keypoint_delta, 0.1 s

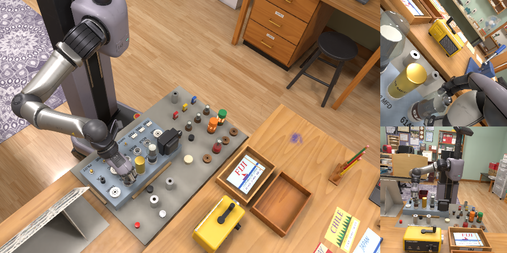R -112 954 443, 2 100 2, 75 0 -66, 38, tips 12 13 105, 19 64 105, 5 64 105, -8 36 47. Base. Camera 1089, 9 82 56, 99 -11 0

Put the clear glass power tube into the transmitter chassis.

R500491500494500506506500495t500495500i500506500m500506500r500500502
